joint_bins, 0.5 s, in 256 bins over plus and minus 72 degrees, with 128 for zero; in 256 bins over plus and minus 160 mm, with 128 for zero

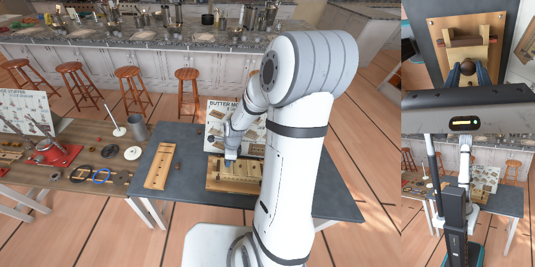R joints -10 22 131 0 27 -79, 442 65 923, 0 0 -100, 100 -2 0, 30. Torso joints 531. Base. Camera 4 157 1563, 69 6 -72, 8 -100 0

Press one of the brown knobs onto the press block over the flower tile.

128 129 128 128 127 128 0 128 128 128 128
